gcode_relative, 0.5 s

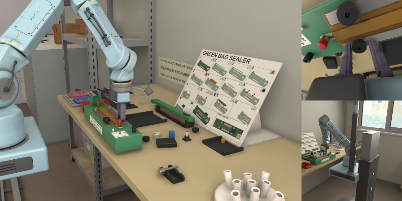R 441 -66 80, 0 0 -100, 14 99 0, 30. Base. Camera 79 -977 417, 44 85 -28, 89 -46 0

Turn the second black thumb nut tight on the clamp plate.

G91 G1 X13.2 Y7.4 Z0.0 A0.1 B-0.2 C63.5 S29.8
